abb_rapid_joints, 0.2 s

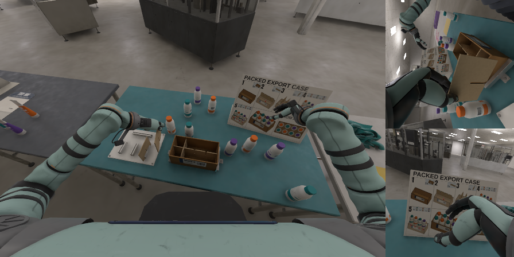R joints 5 50 4 125 60 -89 106, 449 -351 242, 38 43 -82, 75 -66 0, 45, tips 13 11 105, 20 68 105, 6 68 105. L joints 19 47 -22 124 85 -75 -30, 409 155 195, 50 -4 -87, -1 100 -6, 0, tips 12 -34 104, 20 -45 105, 5 -45 105. Torso joints 406. Base. Head 0 53. Camera 70 0 650, 59 0 -80, 0 -100 0
T_ROB_R: MoveAbsJ [4.5,50.4,4.0,125.1,60.3,-89.2,105.7], vmax, fine, tool0;
T_ROB_R: g_MoveTo 44.6;
T_ROB_R: Set_thumb [12.9,10.6,104.8];
T_ROB_R: Set_index [20.0,67.6,105.3];
T_ROB_R: Set_middle [5.8,67.9,104.9];
T_ROB_L: MoveAbsJ [19.4,47.1,-22.2,124.0,84.9,-74.8,-30.0], vmax, fine, tool0;
T_ROB_L: g_MoveTo 0.0;
T_ROB_L: Set_thumb [12.2,-34.0,104.2];
T_ROB_L: Set_index [19.6,-44.8,105.2];
T_ROB_L: Set_middle [5.1,-45.4,105.0];
Set_torso [406.5];
Set_base [0.0,0.0,0.0];
Set_head [0.1,53.0];

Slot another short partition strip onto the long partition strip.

T_ROB_R: MoveAbsJ [4.5,50.4,4.0,125.1,60.4,-89.1,105.7], vmax, fine, tool0;
T_ROB_R: g_MoveTo 44.2;
T_ROB_R: Set_thumb [13.0,10.5,104.8];
T_ROB_R: Set_index [20.0,67.0,105.3];
T_ROB_R: Set_middle [5.4,67.1,104.8];
T_ROB_L: MoveAbsJ [22.9,39.6,-28.7,127.1,71.6,-79.6,-15.0], vmax, fine, tool0;
T_ROB_L: Set_thumb [14.0,-45.4,99.6];
T_ROB_L: Set_index [18.4,-39.3,103.0];
T_ROB_L: Set_middle [4.7,-40.4,102.7];
Set_base [0.0,0.1,0.0];
